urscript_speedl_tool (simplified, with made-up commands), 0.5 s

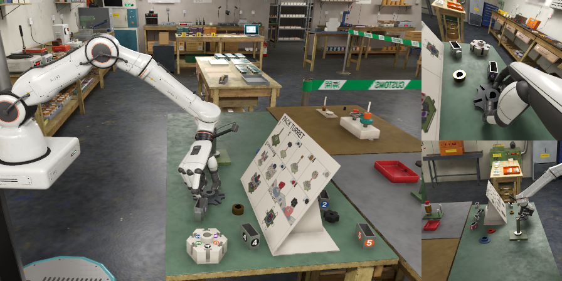R 4 623 1007, 26 95 -18, -54 -1 -84, 19, tips 24 38 154, 25 94 156, 9 61 93, -14 58 84, -30 58 75. Base. Camera 1489, 0 38 92, 100 -1 0

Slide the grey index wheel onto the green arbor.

speedl(in_tool([0.007, -0.003, -0.022, 0.01, 0.00, -0.01]), a=5)
rq_move(246)
set_thumb([0.000, 0.000, 0.000])
set_index([0.000, 0.000, 0.000])
set_middle([0.000, 0.006, -0.008])
set_ring([-0.001, 0.005, -0.007])
set_little([-0.002, 0.004, -0.007])
set_base([0.000, 0.000, 0.000])
